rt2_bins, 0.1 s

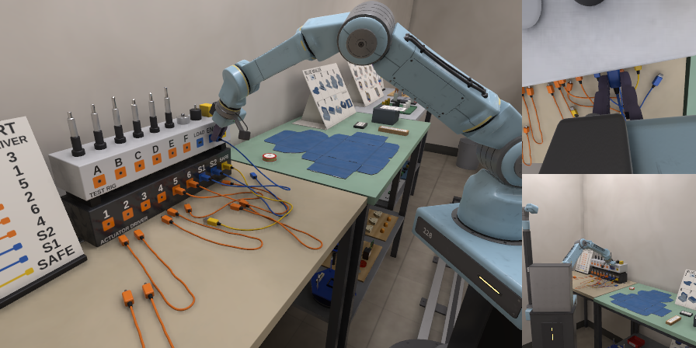R 654 -413 1024, 34 -36 -87, -72 -69 0, 15. Base. Camera 733 525 1325, -20 -89 -41, -98 22 1

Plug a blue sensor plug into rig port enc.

0 128 128 128 128 128 128 255 128 128 128
